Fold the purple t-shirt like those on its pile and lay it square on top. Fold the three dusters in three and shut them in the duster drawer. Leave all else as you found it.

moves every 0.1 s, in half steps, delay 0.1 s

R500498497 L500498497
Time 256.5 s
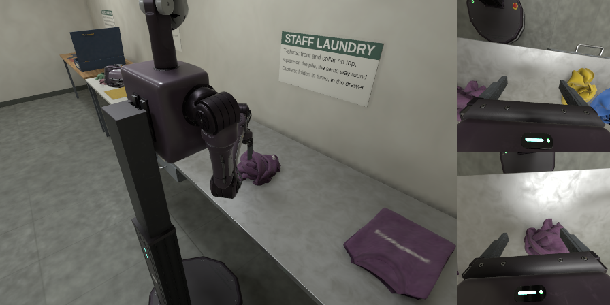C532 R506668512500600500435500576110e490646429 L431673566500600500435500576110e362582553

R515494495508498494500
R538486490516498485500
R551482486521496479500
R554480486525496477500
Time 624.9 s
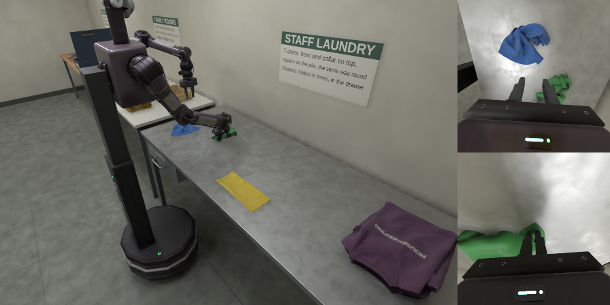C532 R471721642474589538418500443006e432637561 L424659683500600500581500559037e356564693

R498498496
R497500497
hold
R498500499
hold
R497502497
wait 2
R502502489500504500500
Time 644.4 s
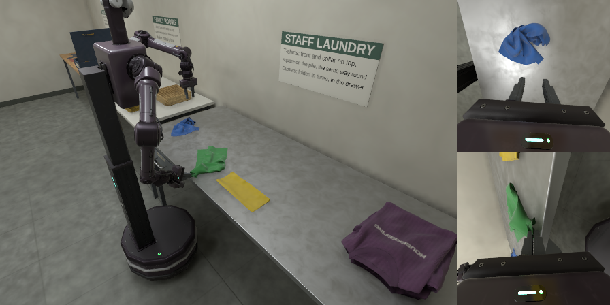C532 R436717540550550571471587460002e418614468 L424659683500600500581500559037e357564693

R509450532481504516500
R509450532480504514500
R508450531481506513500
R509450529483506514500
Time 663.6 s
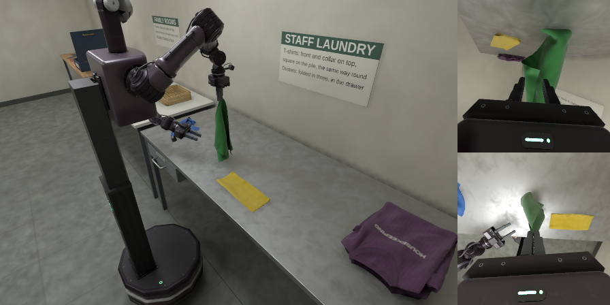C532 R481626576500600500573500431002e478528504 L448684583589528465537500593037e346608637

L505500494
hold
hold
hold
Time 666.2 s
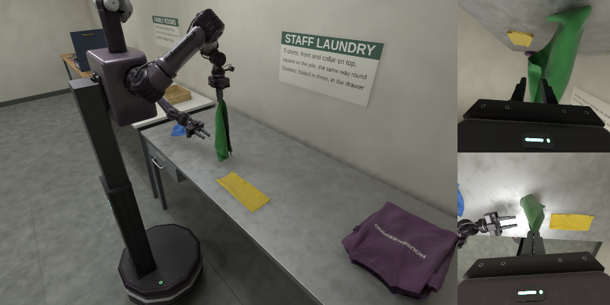C532 R482627575500600500572500431002e478528504 L460683585568520430572500570027e361607638

L522496505497528497500
L513496503498518499500
hold
hold
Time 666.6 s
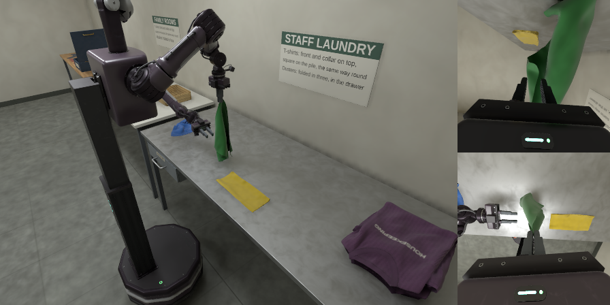C532 R482627575500600500572500431002e478528504 L464683586556517419582500557028e370608636

hold
hold
L500498497
hold
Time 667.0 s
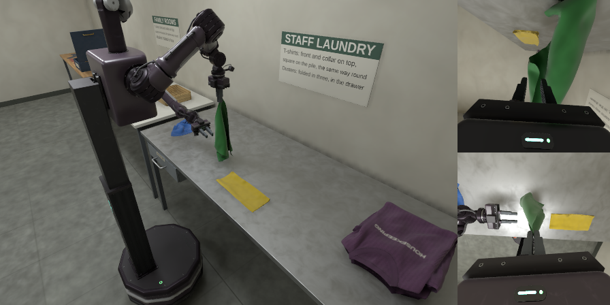C532 R481627575500600500572500431002e478528504 L463682586556518419582500557028e370608636

hold
hold
hold
hold
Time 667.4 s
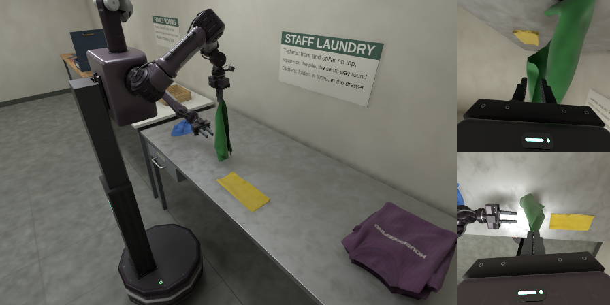C532 R482627575500600500572500431002e478528504 L463682586556518419582500557028e370608636

hold
hold
L502502494491502511497
L505506494480504523500
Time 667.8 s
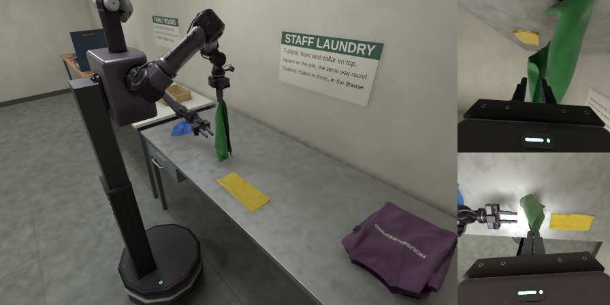C532 R482627575500600500572500431002e478528504 L463683586556517419582501557028e370608636

L508508494478504526500
L505508494478504526500
L505506494478504526500
L505508494478502526500
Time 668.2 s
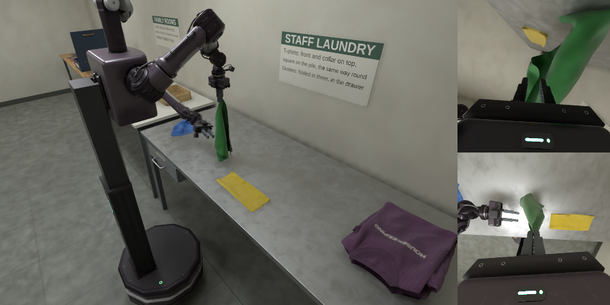C532 R482627575500600500572500431002e478528504 L465684585550514414581527552025e374612633

L505506494478502526500
L507506492478504526500
L508506494479504527500
L505508494479504527500
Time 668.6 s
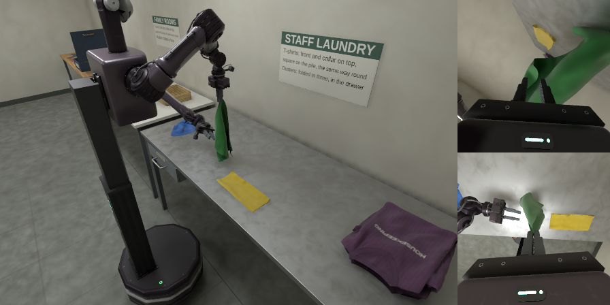C532 R482627575500600500572500431002e478528504 L467686584546509411574551543025e377616629

L505506494478504526500
L507504492480504523500
L507502485488502514500
L509500481
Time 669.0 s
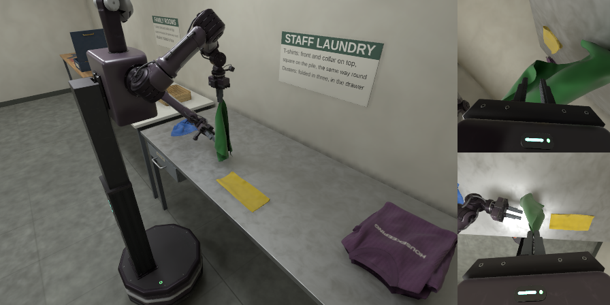C532 R482627575500600500572500431002e478528504 L468688583542504409564570532025e382620623

L508500478
L508498478500500500500
L507498477
L508498478
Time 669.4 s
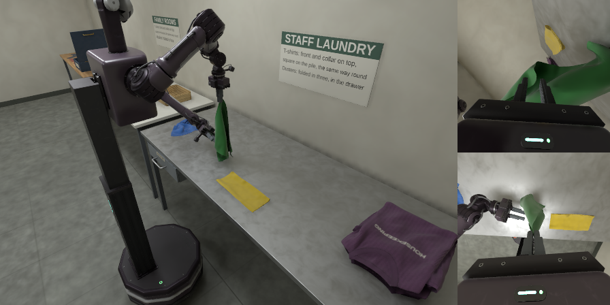C532 R482627575500600500572500431002e478528504 L470688579542503409563571531025e384621621

L508498478
L508498478
L503498484
hold
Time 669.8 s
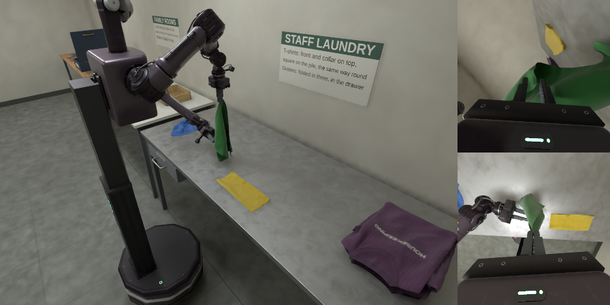C532 R482627575500600500572500431002e478528504 L473688574542503409563571531025e385622619

hold
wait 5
L497498500500500500497
L497498500500500500497
hold
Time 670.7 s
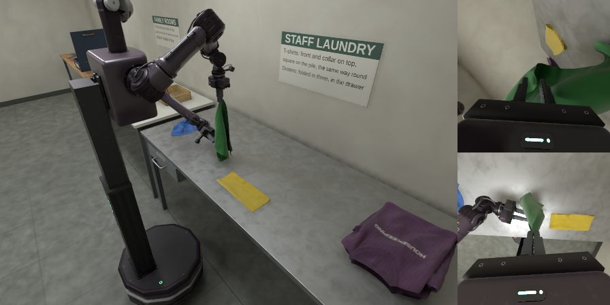C532 R482627575500600500572500431002e478528504 L472688575542503409563571531025e385622619

hold
L498498496500500500497
hold
L498498499501500498497
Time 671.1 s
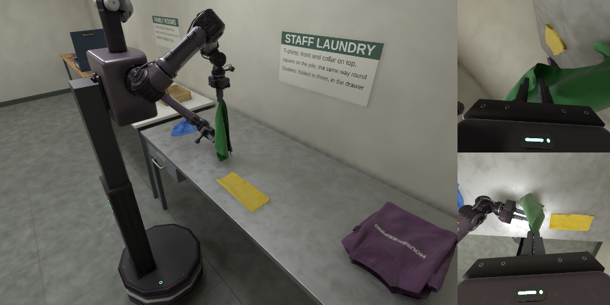C532 R482627575500600500572500431002e478528504 L472688575542503409563571531019e385622619

L498498499
L498498499500500500496
hold
L497498497500500500497
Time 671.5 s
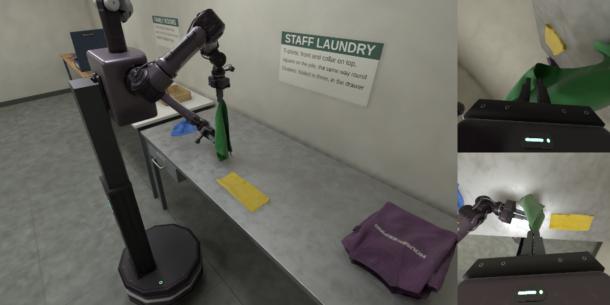C532 R482627575500600500572500431002e478528504 L472688575542503409564570532012e385622619

hold
hold
L498496499500500500497
hold
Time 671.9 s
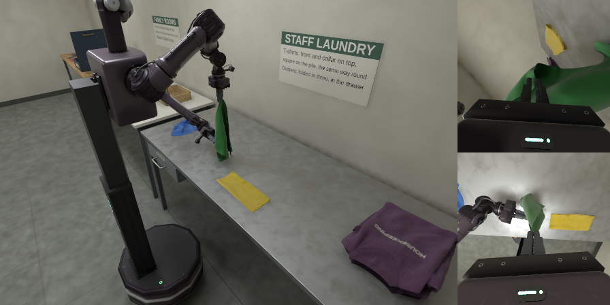C532 R482627575500600500572500431002e478528504 L472688575542503409564570532009e385622619

L498498499500500500506
hold
hold
hold
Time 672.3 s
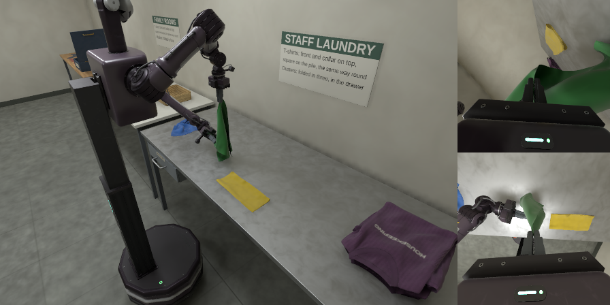C532 R482627575500600500572500431002e478528504 L472688575542503409564571531002e385622619

hold
hold
hold
L497498497500500500497
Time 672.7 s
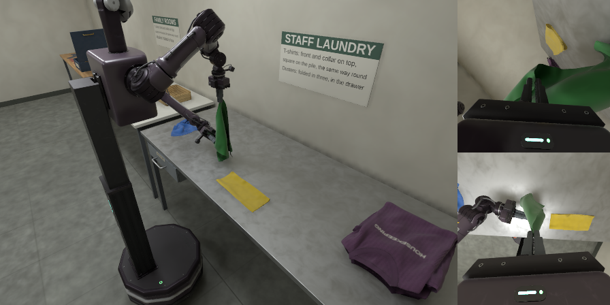C532 R482627575500600500572500431002e478528504 L472688575542503409564571531006e385622619

hold
hold
hold
hold
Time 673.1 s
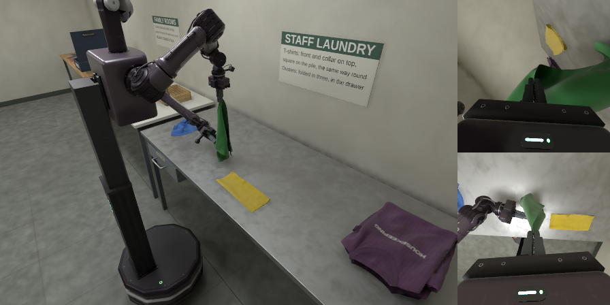C532 R482627575500600500572500431002e478528504 L472688575542503409564571531002e385622619

hold
hold
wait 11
R498498493500510503500 L490488505511500496500
R499498489499522504500 L481476510521500494500
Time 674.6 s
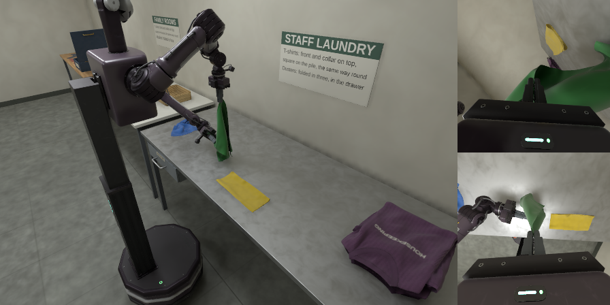C532 R482627575500600500572500430002e479529503 L472688575542504409564570532002e384621621

R499498489498528506500 L477472514524500494500
R498498490498528506500e504508501 L474474515521500494500
R499500489498528506500e504506498 L476474516521500494500e478450541
R500500487499530504500 L477474514522500493500
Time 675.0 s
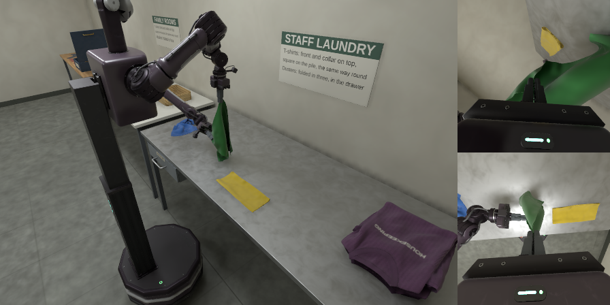C532 R482627573496600499558502419002e480530502 L468683578542515411566562542002e378613631

R500498487499530504500 L478474513522500493500
R500498487498528506500 L477474512522500495500
R499498489498528506500 L477474514522500495500
R499500489498528506500 L477474514522500493500
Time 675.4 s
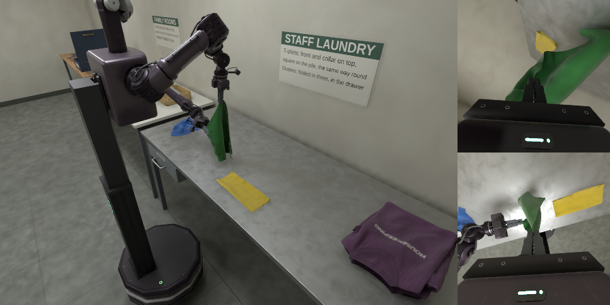C532 R482627571492600499539502408002e482531500 L463678581544528415569551552002e373601639

R499500489498528506500 L477474514522500493500
R499498489498528506500 L477474514522500493500
R499498489499528504500 L478474516522500493500
R499500489499528504500 L477474514522500495500
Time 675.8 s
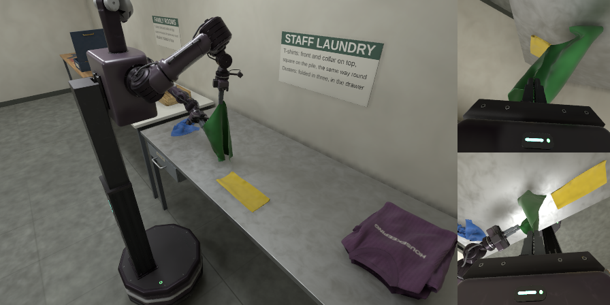C532 R482627570487599499518502402002e484534497 L459673585546539420571537560002e366591644

R499500489498528506500 L477472514522500495500
R500500487498528506500 L477474514521500494500e472460508
R497502485499528507500 L480470514520502499500e479458506
R492506482503528508500 L484464513519504503500e483458504
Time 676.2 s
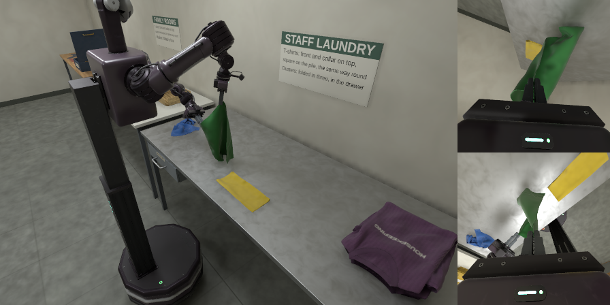C532 R482627568483599501496501400002e487537493 L454667589549550428572524565002e359582646

R491508479505528510500 L482462511519506506500e489460504
R493508478505528510500 L482462511519506506500
R491506479505528510500 L482462511518506507500
R490508481505528510500 L481464513518506507500
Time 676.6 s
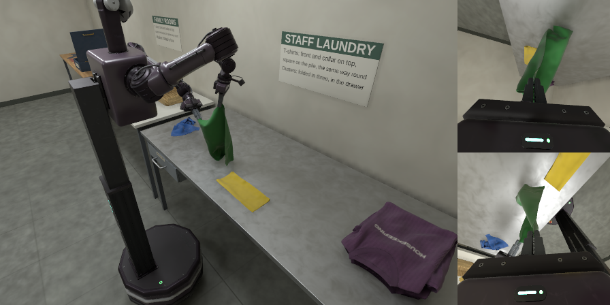C532 R481628564477597508475502403002e490541485 L450659593545561434574516565002e354573647

R492508482505528510500 L481462513519506506500
R490508481505528510500 L481462513519504506500
R490506481505528510500 L481462513518504507500
R493506481505528510500e502520454 L481462513518506507500
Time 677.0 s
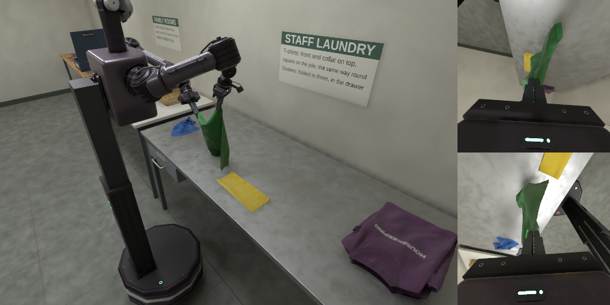C532 R479631560473595517455503411002e492547474 L446651596540571442576511565002e350567647

R493508481505528510500e500520457 L483462514519506506500
R492508482505528510500e499522455 L483462514519506506500
R492508482505528510500 L483462514519506506500
R493506481505528510500 L481462513518506507500e502464494
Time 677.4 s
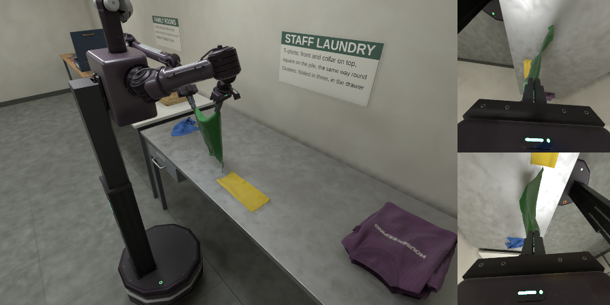C532 R478632557471592527436503423002e492552464 L443643600534580451578505563002e348561646

R494506482506528508500 L480462514518506507500
R494506482506526508500 L483464514518504507500
R494504489503516505500 L488476508510502503500
L496492502504502501500
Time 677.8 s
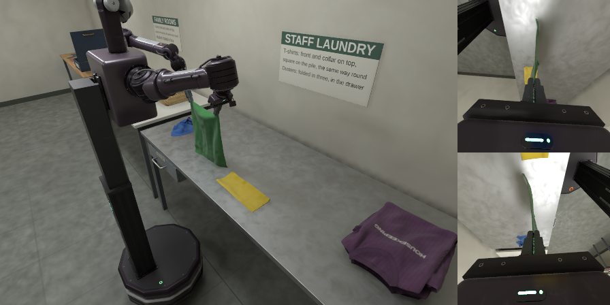C532 R476634553472589537421501438002e490557453 L439635603528588462580501560002e347554644

L499500502
hold
hold
R498498496
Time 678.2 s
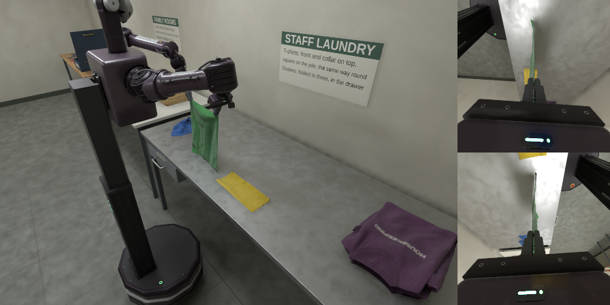C532 R476634553472588538420500440002e490558453 L439634604528589463580500560002e347553644

L497498495
L497498495
hold
hold
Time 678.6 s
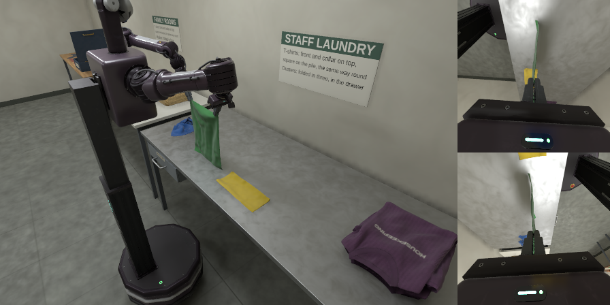C532 R476634553472588538420500440002e490558452 L438634603528589463580500560002e347554644

hold
hold
hold
hold
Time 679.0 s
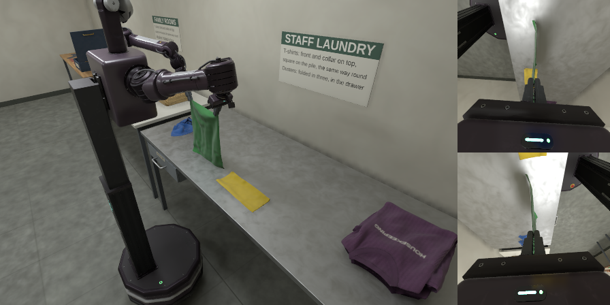C532 R476634553472588538420500440002e490558452 L439634603528589463580500560002e347554644

hold
hold
hold
hold
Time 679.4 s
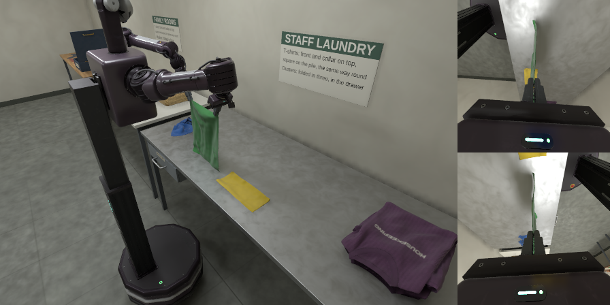C532 R476634553472588538420500440002e490558452 L438634603528589463580500560002e347554644

hold
hold
hold
hold
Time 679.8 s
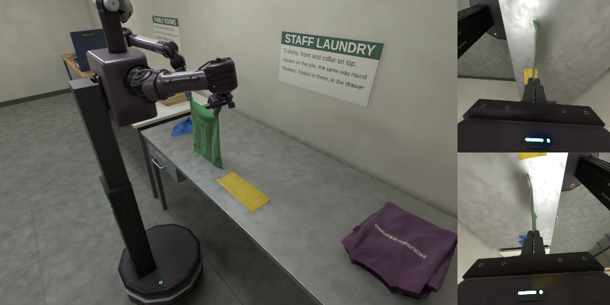C532 R476634553472588538420500440002e490558452 L439634603528589463580500560002e347554644

hold
hold
hold
hold
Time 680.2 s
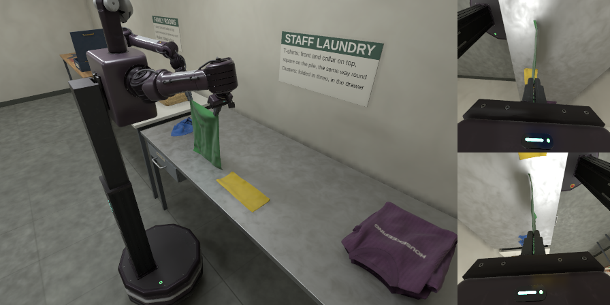C532 R476634553472588538420500440002e490558452 L439634603528589463580500560002e347554644

hold
hold
hold
hold
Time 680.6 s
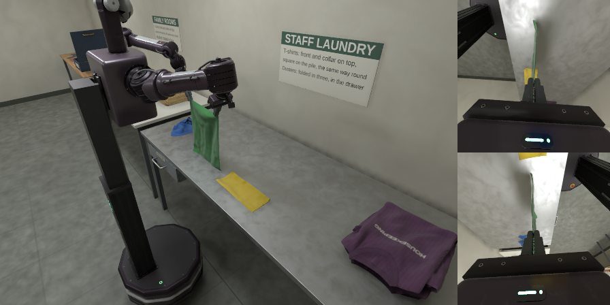C532 R476634553472588538420500440002e490558452 L439634603528589463580500560002e347554644

hold
hold
hold
hold
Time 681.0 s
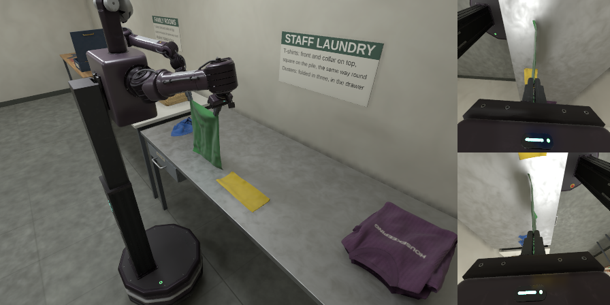C532 R476634553472588538420500440002e490558452 L439634603528589463580500560002e347554644

hold
hold
hold
hold
